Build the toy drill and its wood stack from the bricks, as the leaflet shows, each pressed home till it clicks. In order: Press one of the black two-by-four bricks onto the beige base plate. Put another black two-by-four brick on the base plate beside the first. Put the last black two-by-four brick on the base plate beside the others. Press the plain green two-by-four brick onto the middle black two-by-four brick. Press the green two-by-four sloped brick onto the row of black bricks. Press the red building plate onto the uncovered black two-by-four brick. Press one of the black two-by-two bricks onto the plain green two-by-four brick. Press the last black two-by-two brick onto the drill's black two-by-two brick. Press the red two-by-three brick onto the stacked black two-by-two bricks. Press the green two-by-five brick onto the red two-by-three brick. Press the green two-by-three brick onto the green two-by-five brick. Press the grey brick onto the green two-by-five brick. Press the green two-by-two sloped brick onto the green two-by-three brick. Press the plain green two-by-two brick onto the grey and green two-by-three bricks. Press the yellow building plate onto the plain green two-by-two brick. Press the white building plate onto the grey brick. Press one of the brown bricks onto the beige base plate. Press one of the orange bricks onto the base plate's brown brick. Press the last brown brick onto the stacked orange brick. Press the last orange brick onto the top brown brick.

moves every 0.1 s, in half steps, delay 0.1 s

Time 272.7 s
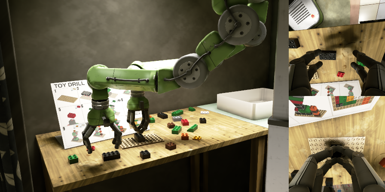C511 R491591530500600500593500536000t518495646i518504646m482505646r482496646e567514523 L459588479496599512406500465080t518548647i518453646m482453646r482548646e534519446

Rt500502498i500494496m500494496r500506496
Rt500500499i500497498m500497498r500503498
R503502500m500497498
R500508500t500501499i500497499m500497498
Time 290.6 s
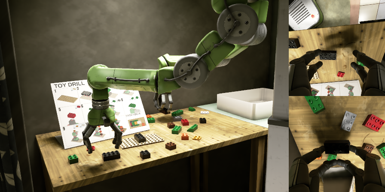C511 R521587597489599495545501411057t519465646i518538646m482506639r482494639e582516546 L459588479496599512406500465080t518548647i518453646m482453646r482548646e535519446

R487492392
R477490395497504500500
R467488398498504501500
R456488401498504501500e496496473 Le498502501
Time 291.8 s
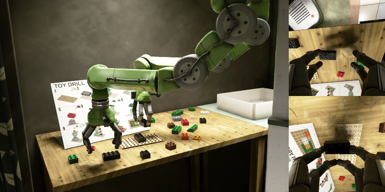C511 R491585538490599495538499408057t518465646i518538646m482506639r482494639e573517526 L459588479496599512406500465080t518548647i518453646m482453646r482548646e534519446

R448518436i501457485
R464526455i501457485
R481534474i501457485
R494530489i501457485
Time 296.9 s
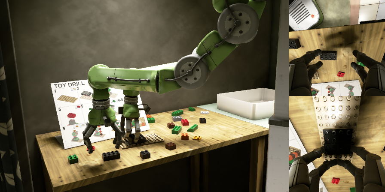C511 R479597524489599497537501407057t518466646i518538645m482506639r482494639e560515522 L459587478495599512406500465080t518548647i518453646m482453646r482548646e534519446

R507514499
R504508499
hold
hold
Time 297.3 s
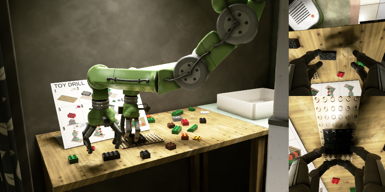C511 R479597524490599497537501407057t518465646i518538646m482506639r482494639e560515522 L459588479496599512406500465080t518548647i518453646m482453646r482548646e534519446

hold
R506504501
R504498502
R503492500500500500500
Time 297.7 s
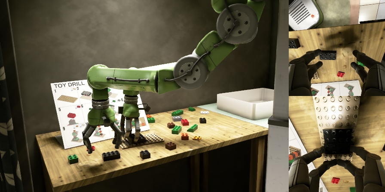C511 R480597524489599497537501407057t518465646i518538646m482506639r482494639e561515522 L459588479496599512406500465080t518548647i518453646m482453646r482548646e534519446

R501488502
R503490500
hold
hold
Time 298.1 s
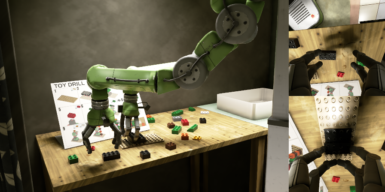C511 R479595524490599497537501407057t518465646i518538646m482506639r482494639e561515522 L459588479496599512406500465080t518548647i518453646m482453646r482548646e535519446

hold
hold
R501498502
hold
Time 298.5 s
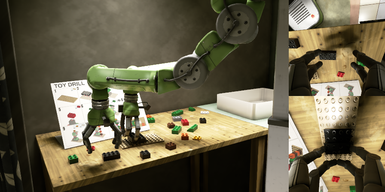C511 R480595524490599497537501407057t518465646i518538646m482506639r482494639e561515522 L459588479496599512406500465080t518548647i518453646m482453646r482548646e534519446

hold
hold
R503500500
R502502499499500498500
R502502499
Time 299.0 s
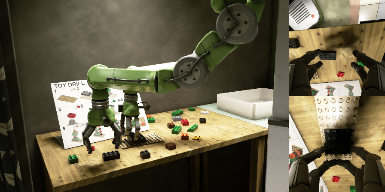C511 R480595524490599497537501407057t518465646i518538646m482506639r482494639e561515522 L459588479496599512406500465080t518548647i518453646m482453646r482548646e535519446

R503502500499502498500
R504504499
R503502500
R503502500
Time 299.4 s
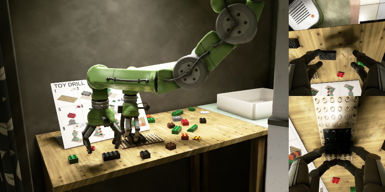C511 R480596524491600496536499407057t518465646i518538646m482506639r482494639e560514522 L459588479496599512406500465080t518548647i518453646m482453646r482548646e535519446

R503502500
R503502500
R503502500
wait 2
R503502500
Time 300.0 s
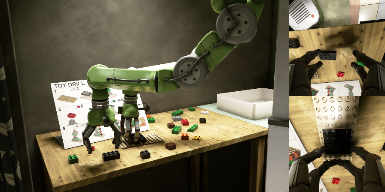C511 R480597524491599496536500407057t518465646i518538646m482506639r482494639e560514522 L459588479496599512406500465080t518548647i518453646m482453646r482548646e535519446

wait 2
R503510500
R504518499
R506524501
R507528499
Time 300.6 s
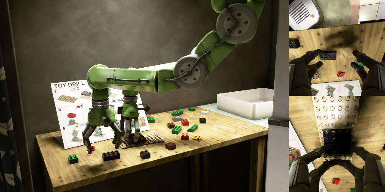C511 R479597524491599496536500407057t518466646i518538646m482506639r482494639e559514522 L459587478496599512406500465080t518548647i518453646m482453646r482548646e534519446

R507528499
R507528499
R511528501
R514528501
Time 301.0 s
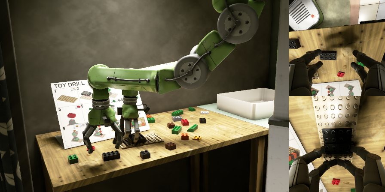C511 R479598524491600497536500407057t518466646i518539646m482506639r482494639e558513522 L459587478495599512406500465080t518548647i518453646m482453646r482548646e534519446

R515528503
R515526503
R511516501
R504502499
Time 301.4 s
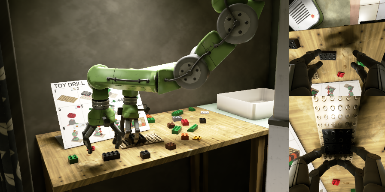C511 R479598524491600497536500407057t518466646i518539646m482506639r482494639e559514522 L459588478496599512406500465080t518548647i518453646m482453646r482548646e534519446

R504502499
hold
hold
hold
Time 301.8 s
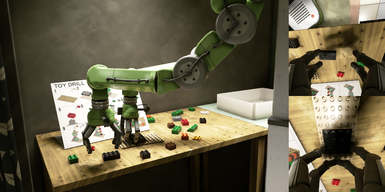C511 R479598524491600496536500407057t518466646i518539646m482506639r482494639e559514522 L459588479496599512406500465080t518548647i518453646m482453646r482548646e534519446

R503500500500500500500t500515497i500477496m500496498r500504498
R503498500t500501500i500500501m500499500r500501500
R503496500t500499500i500501500m500501500r500499500
R503498500500500500500t500499500i500501500m500502500r500498500
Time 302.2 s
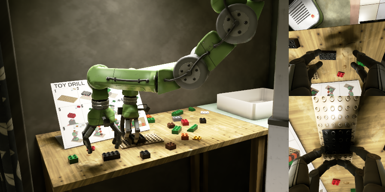C511 R479597524491600496536500407059t518465646i518539647m482506639r482494639e559514522 L459588479496599512406500465080t518548647i518453646m482453646r482548646e534519446

Rt500499500i500501500m500502500r500498500
Rt500498500i500502500m500503500r500497500
R503498500t500491500i500508500m500517504r500483504
Rt500486500i500513499m500531506r500469506
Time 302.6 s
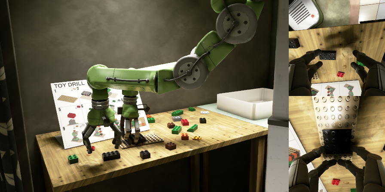C511 R479597524491600496536500407063t518463646i518542647m482509640r482491640e559514522 L459588479496599512406500465080t518548647i518453646m482453646r482548646e535519446

Ri500511500m500533506r500467506
Rt501495500i500506500m500524503r500476503
Rt501501500i500501500m500513501r500487501
R503498500i500497500m500506500
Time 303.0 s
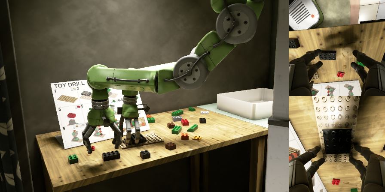C511 R479597524491600496536500407088t518450646i518554647m482541646r482458646e559514522 L459588479496599512406500465080t518548647i518453646m482453646r482548646e535519446

R503488500t500502500i500496500m500503500r500497500 L506500508
R506476501i500495500 L509502518
R511460504500496500500 L512504534498500501500
R519448511500492500500m500501500 L516506546
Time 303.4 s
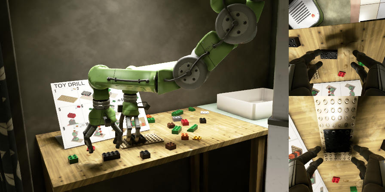C511 R480595524491600496536500407082t519452646i518550647m482547647r482453647e560514522 L459588480496599512406500465080t518548647i518453646m482453646r482548646e535520446

R538456521500484497500 L518506547
R559472532502476496500 L514504540500500500500
R574488541502470496500 L510502528
R582498544502466496500 L508502517
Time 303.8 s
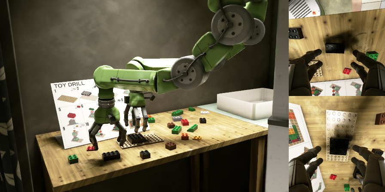C511 R489586529493600496549500413080t519452646i518548647m482548647r482452647e568516523 L462590490495599511406500465080t518548647i518452646m482453646r482548646e534520448

R586502546502466496500 L506500508
R586502546502464496500
R585500547505464496500
R583500546505464496500
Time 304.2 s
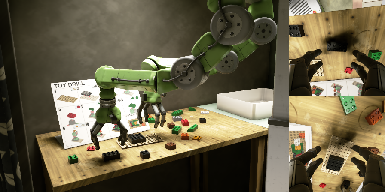C511 R507586539496600496570500428080t519452646i518548647m482548647r482452647e583519524 L463590492495599511406500465080t518548647i518453646m482453646r482548646e534520449

R585502545505466496500
R583502546505466496500
R577502541505468496500
R567504536503472497500
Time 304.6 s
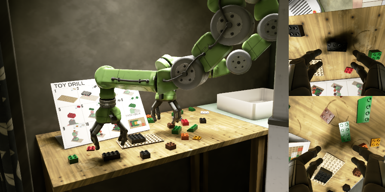C511 R522586548498600498584500445080t519452646i518548647m482548647r482452647e596520523 L463590492496599511406500465080t518548647i518453646m482453646r482548646e534520449

R553510527503478497500
R539514520503484497500
R522516511
R509514505502496499500
